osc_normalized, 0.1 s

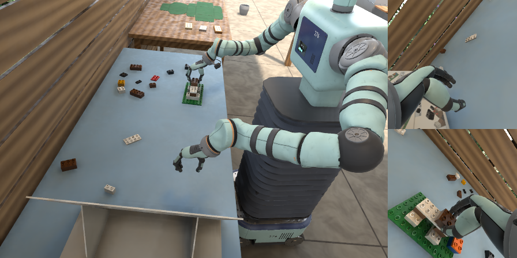R 447 -278 813, 0 0 -100, 99 -15 0, 26, tips 13 19 104, 18 57 105, 4 58 105. L 510 300 831, 0 0 -100, -99 17 0, 41, tips 12 -12 104, 18 -66 105, 3 -66 106. Base. Camera 590 831 1448, -11 -75 -65, -99 8 9

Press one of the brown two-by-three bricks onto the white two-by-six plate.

[0.000, -0.003, -0.011, 0.000, 0.000, 0.000, 0.73, 0.000, 0.017, -0.009, -0.003, -0.014, -0.005, -0.002, -0.011, 0.000, 0.000, 0.000, 0.000, 0.000, 0.000, 0.000, -0.02, 0.000, 0.000, 0.000, 0.000, 0.000, 0.000, 0.000, 0.000, 0.000, 0.000, 0.000, 0.000]
